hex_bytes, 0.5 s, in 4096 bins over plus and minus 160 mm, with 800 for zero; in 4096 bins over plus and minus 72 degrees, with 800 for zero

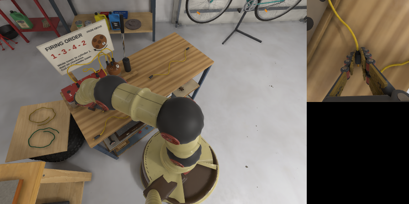R -358 931 458, 10 96 27, 93 0 -35, 15. Base. Camera 956, 0 88 48, 100 0 0

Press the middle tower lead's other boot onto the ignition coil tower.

8447F3728800800800FF2800800800
